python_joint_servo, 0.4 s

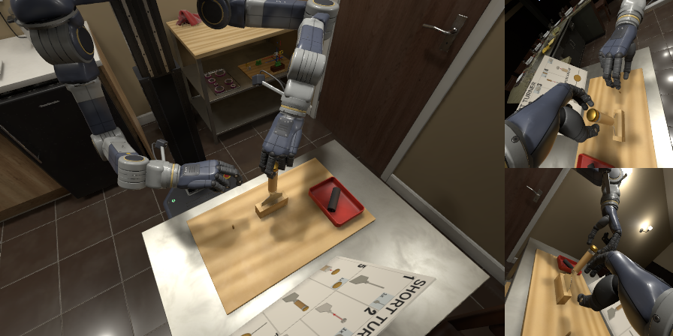R joints 24 16 -34 95 -113 64 122, 485 12 976, 24 52 -82, 34 74 57, 44, tips 15 17 125, 24 76 126, 6 76 126, -10 40 66, -21 39 60. L joints 47 84 -87 88 95 -57 -20, 533 127 1039, 0 1 -100, -53 85 0, 37, tips 15 -21 124, 24 -72 125, 6 -73 126, -10 -41 65, -22 -39 59. Torso joints 643. Base. Camera 858 -103 1521, -56 28 -78, 49 87 -4
right.servo_j([0.423, 0.271, -0.595, 1.665, -1.965, 1.109, 2.121])
right.gripper.move(0.044)
right.move_thumb(0.015, 0.017, 0.125)
right.move_index(0.024, 0.076, 0.126)
right.move_middle(0.006, 0.076, 0.126)
right.move_ring(-0.010, 0.040, 0.066)
right.move_little(-0.021, 0.039, 0.060)
left.servo_j([0.818, 1.471, -1.523, 1.545, 1.665, -1.000, -0.343])
left.gripper.move(0.037)
left.move_thumb(0.015, -0.021, 0.124)
left.move_index(0.024, -0.072, 0.125)
left.move_middle(0.006, -0.073, 0.126)
left.move_ring(-0.010, -0.041, 0.065)
left.move_little(-0.022, -0.039, 0.059)
torso.move(0.643)
base.move(0.000, 0.000, 0.000)

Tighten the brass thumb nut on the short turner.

right.servo_j([0.423, 0.269, -0.595, 1.661, -1.963, 1.107, 2.115])
right.gripper.move(0.045)
right.move_index(0.023, 0.076, 0.125)
right.move_little(-0.021, 0.039, 0.059)
left.servo_j([0.799, 1.542, -1.612, 1.763, 1.128, -1.014, 0.712])
left.move_ring(-0.010, -0.040, 0.066)
left.move_little(-0.021, -0.039, 0.059)
torso.move(0.644)
